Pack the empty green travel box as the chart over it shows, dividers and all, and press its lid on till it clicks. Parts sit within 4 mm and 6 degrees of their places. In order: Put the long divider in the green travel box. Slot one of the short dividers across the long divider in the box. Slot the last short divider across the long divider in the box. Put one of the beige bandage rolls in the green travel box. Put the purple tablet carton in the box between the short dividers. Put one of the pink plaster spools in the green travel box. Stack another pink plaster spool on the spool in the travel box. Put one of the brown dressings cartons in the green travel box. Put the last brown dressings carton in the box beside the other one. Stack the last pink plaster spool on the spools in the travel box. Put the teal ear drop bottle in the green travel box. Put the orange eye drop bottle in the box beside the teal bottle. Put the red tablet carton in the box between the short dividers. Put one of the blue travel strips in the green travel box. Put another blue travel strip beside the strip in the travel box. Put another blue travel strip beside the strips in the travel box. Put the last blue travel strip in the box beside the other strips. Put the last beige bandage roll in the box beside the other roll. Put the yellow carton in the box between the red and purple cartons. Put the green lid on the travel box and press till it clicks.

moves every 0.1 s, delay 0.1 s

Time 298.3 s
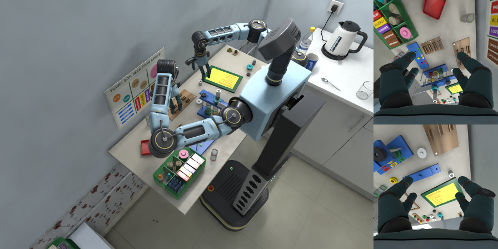C556 R526752507510599504457501590083t519450631i519549631m481550631r481451631e595698522 L488730431505600502451501587079t519549632i519453632m481453632r481547632e482693354

R532516544502545496500 L539527565504491496500e484491557
R541519545501545496500 L540527565505490496500e488496560
R548521546500545496500 L540526565505489495500e493498563
R551522545499545496500 L542524565506486494500
R551522544499545496500 L544521564507484494500
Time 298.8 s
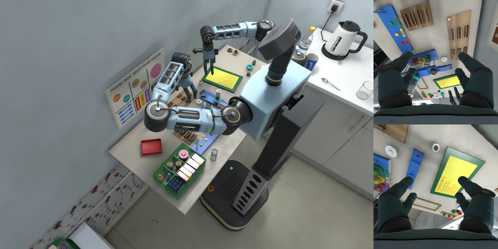C556 R543760526516599495525501597083t519450631i519549631m481550631r481451631e609702528 L505742460511599508438501579083t519550631i519450631m481450631r481550631e476689380

R547522540498545496500 L546522562508483494500
R542520536498545496500 L546523560508484494500
R537519531497545496500 L546528558507486495500
R532518528497545497500 L545532556506488496500
R527517525497545497500 L545536555506490497500
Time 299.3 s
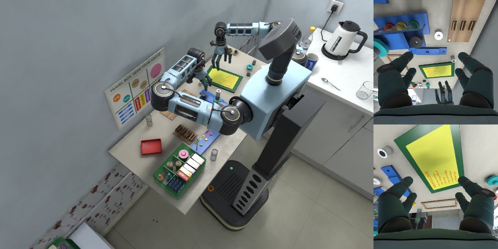C556 R562770543513597480582501558083t519450631i519549631m481550631r481451631e627706532 L526753487516597519422501563083t519550631i519450631m481450631r481550631e479692406

R523516522497545498500 L545537554505492498500e531519556
R521515519496545499500 L545539553505493498500e536521554
R519515518496545499500 L544541551504494499500
R518516517496544500500 L543543550504495499500
R517518516496542500500 L540543547504495499500
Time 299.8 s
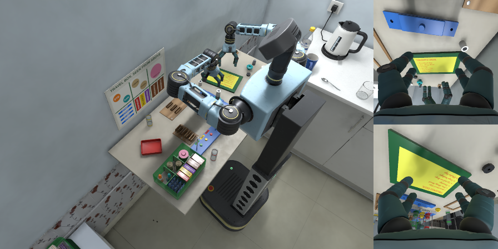C556 R572777552497595469600500492083t519450631i519549631m481550631r481451631e638709531 L546770510517595525415501553083t519550631i519450631m481450631r481550631e494700431

R514519512497535501500 L532539538504496499500
R510519509498525501500 L523534527
R505515504500514501500e504502499 L512524514503498500500
R502511500500506500500 L504516505
R500507498 L500508500
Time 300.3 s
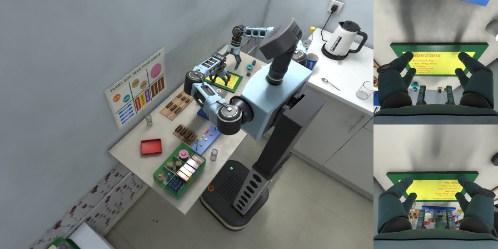C556 R577786557483594470587500451083t519450631i519549631m481550631r481451631e645712529 L558785524517594529413501550083t519550631i519450631m481450631r481550631e512712443

L499504499
hold
hold
hold
hold
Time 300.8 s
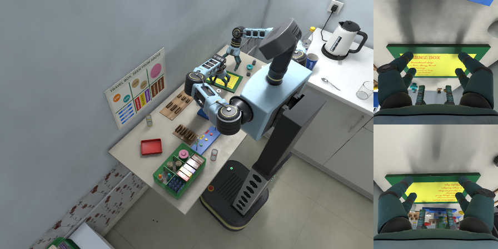C556 R577787557483594470587500451083t519450631i519549631m481550631r481451631e644712529 L558787525517594530413500549083t519550631i519450631m481450631r481550631e513713443

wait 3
R500499498 L499499498
R499499497 L498499497
hold
hold
R499499498
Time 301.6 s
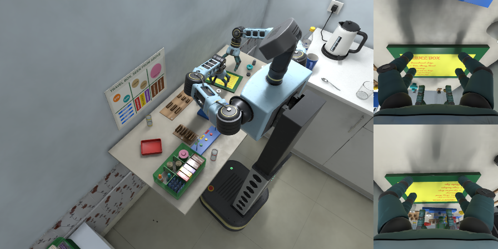C556 R577787557483594470587500451083t519450631i519549631m481550631r481451631e644712529 L558787524517594530413500549083t519550631i519450631m481450631r481550631e513713443

hold
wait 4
R497503498 L498503497
R494507498501499500500 L496508496500499500500
R494514498 L495515495
R496518498500499500500 L496518496500499500500
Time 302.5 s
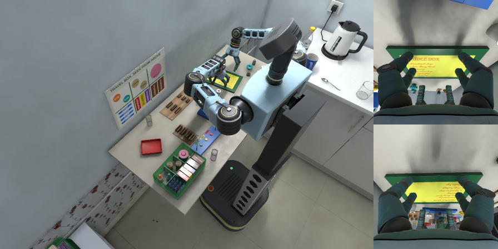C556 R576788557483594470587500451083t519450631i519549631m481550631r481451631e643712529 L557788524517594530413500549083t519550631i519450631m481450631r481550631e512714443

R498518498 L498518497
R499515498 L500515498
L501509498
hold
R500500498 L500500498
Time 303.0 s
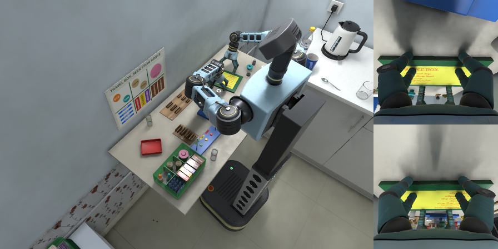C556 R574795557484594469588500452083t519450631i519549631m481550631r481451631e640716529 L556795523517594530412500548083t519550631i519450631m481450631r481550631e514717442

hold
hold
R499499496 L502500502
R497499493 L503500504
R496499491 L504500506
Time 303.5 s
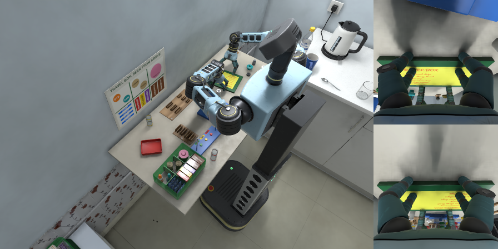C556 R574796556484594470588500452083t519450631i519549631m481550631r481451631e640716529 L556795524516594530412500548084t519550631i519450631m481450631r481550631e514718442

R497497492 L504498505
R497489493 L503490504
R497479493t499500500 L503478504
R496463493 L503461503t499501500i500501500
R497450492t498500500i500501501 L503448502
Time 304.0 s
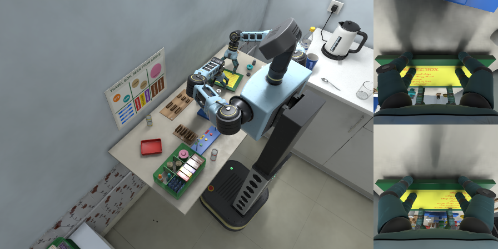C556 R574791556484594471588500452084t520450631i519550631m481550631r481451631e641714529 L557791525516595528413500549084t520549631i519449631m481450631r481550631e515716443

R497442492 L503441502
R497443493 L503442503
R497453493t497500500 L503452503t498501500
R497466493i500501500 L503464503
R497480493 L503479503i500502500
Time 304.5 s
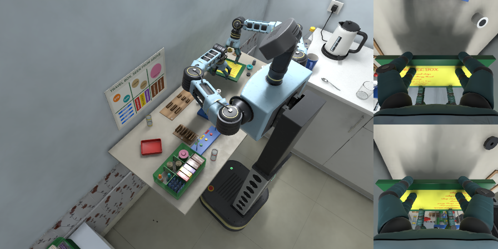C556 R574769555485595471588500452083t520450631i519550631m481550631r481451631e646707530 L557769525515595529413499549084t519550631i519449631m481450631r481550631e510705443

L503489504
hold
Lt497502499
Rt497499500
hold
B497502497
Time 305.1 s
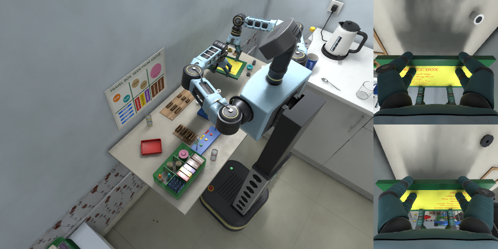C556 R574766556485594471588499452084t519450631i519550631m481550631r481451631e647706530 L557766525516595528413500549084t519550631i519450631m481450631r481550631e510702443

B492507490
Rt496500500 Lt497501500 B485512483
Rt496500499i500502500 Lm500500499 B479517476
B473521469
Li500502501r500499500 B468526463
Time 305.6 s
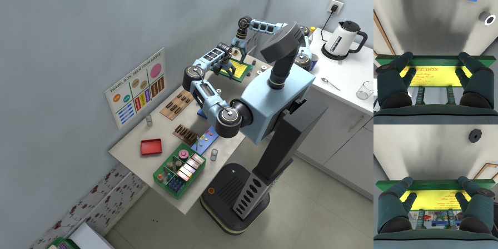C556 R583766548483594472584499447084t519450631i519549631m481550631r481451631e653706520 L564766518517595528416500554084t519550631i519450631m481450631r481551631e512702439

L503498502 B463530457
Lm500500501 B459535452
Ri500503500 Lt496501501 B456538447
Rr500499500 B452541443
Rt497501501 Li500502500 B449544439
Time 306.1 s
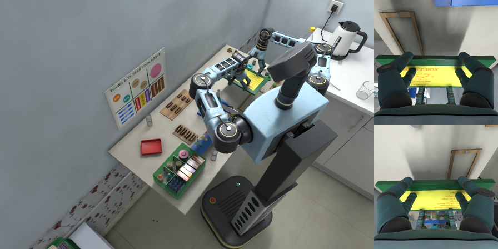C556 R607765522478594475574499433084t518449630i519549631m481550631r481451631e670706484 L583766495521595524426499567084t519550631i519450631m481450631r481551631e518702427

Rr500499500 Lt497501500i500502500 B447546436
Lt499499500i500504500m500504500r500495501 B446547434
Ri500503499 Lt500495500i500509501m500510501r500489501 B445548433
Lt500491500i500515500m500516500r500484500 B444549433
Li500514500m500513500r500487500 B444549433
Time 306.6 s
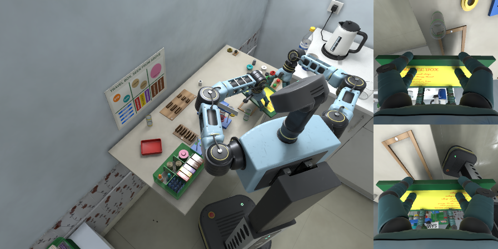C556 R632765479473594481556499417084t518450631i519550631m481550631r481450632e684706429 L603766459526595518444499583083t519550631i519450631m481452631r481547631e523702409

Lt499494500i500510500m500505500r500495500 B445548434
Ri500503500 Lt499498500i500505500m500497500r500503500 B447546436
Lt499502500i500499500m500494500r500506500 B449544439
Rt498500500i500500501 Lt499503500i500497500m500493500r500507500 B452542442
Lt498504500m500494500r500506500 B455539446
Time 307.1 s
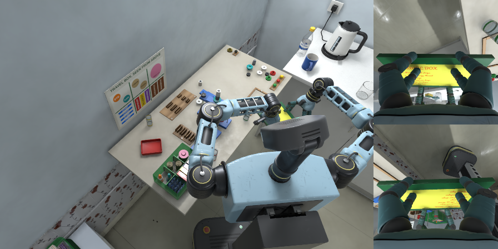C556 R646765432469594488536500407086t518450631i519552630m481550631r481450632e685706371 L613766419530595512465500594070t520544631i519457631m481458632r481541631e524702389

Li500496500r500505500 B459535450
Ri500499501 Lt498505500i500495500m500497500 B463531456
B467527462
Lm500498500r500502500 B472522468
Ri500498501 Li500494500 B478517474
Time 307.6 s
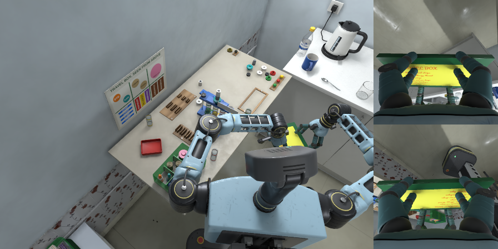C556 R649765398468594493520500402086t518450631i519552631m481550631r481450632e677706329 L614766391531595507481500598071t520545632i519457631m481453632r481547631e522703375

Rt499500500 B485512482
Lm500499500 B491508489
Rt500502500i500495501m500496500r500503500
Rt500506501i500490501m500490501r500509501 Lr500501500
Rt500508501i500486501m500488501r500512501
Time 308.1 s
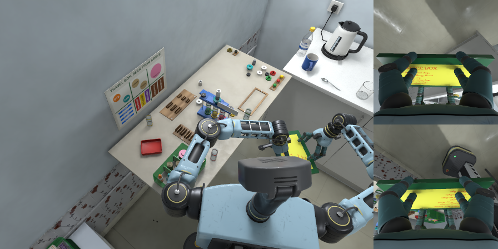C556 R649765388468594494516500401085t519450631i519552631m481548631r481451632e672706315 L614766383532595505486500599072t520545632i519457631m481452632r481548631e521703370

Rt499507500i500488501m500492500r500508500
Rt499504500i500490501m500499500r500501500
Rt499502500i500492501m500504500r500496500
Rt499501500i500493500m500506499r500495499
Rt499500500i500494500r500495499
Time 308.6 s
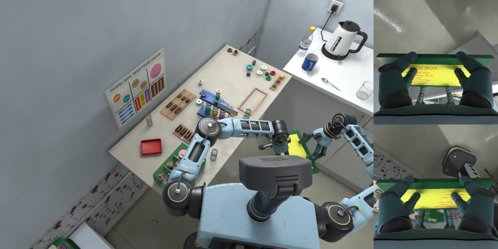C556 R649765388467594494516500401083t520452631i519552631m481542632r481458632e673706315 L614766383532595505486500599072t520545632i519458631m481452632r481549632e521702370

Ri500495500m500504499r500496499
Rt499499500i500496501m500503500r500497500
Rm500503500
Rr500498500
R490498498i500497501 L502497499
R484494497500502501500 L495492499500500498500
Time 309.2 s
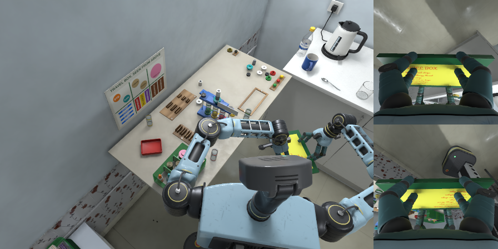C556 R649765388467594494516500401084t520452631i519552631m481548631r481453631e673706315 L614766383532595505486500599072t520546632i519458631m481452632r481549632e521703370

R473489496500504501500 L485487499500502498500
R458485493500506501500m500501500r500499500 L469483499500504498500
R444483491500508502500 L454482499501506497500
R434483489500510502500 L445482499500507497500
R430483488500511502500 L441483499500508498500
